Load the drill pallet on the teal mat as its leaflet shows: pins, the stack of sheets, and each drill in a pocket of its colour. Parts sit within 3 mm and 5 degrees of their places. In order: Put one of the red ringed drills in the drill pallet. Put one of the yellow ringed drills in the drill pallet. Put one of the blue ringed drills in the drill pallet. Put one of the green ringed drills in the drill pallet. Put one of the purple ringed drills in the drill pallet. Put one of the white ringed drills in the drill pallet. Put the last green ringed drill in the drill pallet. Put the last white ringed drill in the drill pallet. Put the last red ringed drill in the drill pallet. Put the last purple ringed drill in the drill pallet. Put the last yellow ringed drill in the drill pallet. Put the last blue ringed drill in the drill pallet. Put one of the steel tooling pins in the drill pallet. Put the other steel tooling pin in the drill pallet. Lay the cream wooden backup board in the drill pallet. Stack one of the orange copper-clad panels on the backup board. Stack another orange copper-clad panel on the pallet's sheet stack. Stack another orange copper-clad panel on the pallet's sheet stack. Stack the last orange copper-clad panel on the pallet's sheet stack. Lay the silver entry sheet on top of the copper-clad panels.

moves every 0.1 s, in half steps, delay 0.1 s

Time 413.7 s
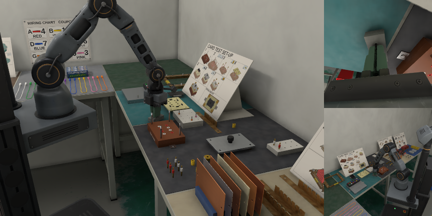C523 R497632535500600500574500433002e450512520

R500414500
R498400505
R492398520501506502500
R483410542499512503500
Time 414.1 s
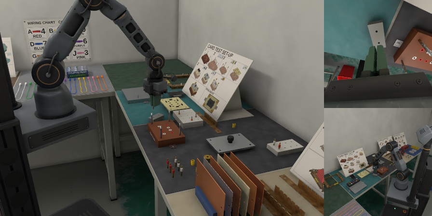C523 R497614536500600500574500433002e438503517

R474446572498520505500
R465480596496526506500
R460500607496530506500
R458502607497532503500
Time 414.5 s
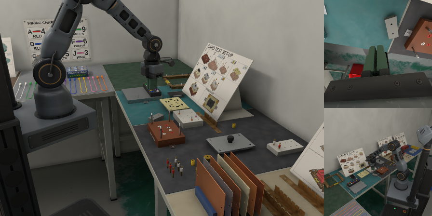C523 R491605552498600497562500422002e433502523

R458502607498534501500
R459500609498534501500
R460500607498534501500
R460500607497534499500
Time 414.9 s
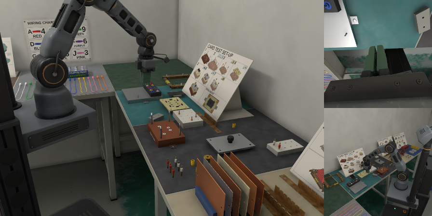C523 R482604574496600496542498409002e432505533

R460502607499536498500
R459502609499538496500
R461502608501538496500
R462502606503538497500
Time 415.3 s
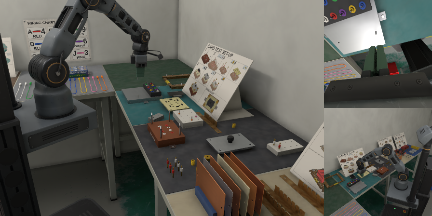C523 R474605596497600495516496401002e430510544

R463500601503538497500
R465506596505538496500
R472530579505532496500
R480558560503524497500
